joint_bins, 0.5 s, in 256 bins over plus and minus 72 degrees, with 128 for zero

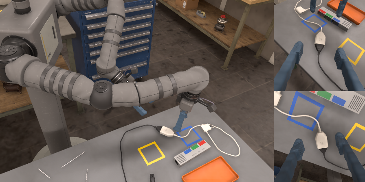R joints 86 24 -76 44 -141 121 3, 699 -273 975, -4 3 -100, -42 -91 0, 70. L joints 110 -9 -123 102 -161 69 98, 552 -197 981, 74 -34 -57, -41 -91 0, 70. Camera 484 -916 1747, 2 73 -69, 100 2 5

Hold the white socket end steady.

done
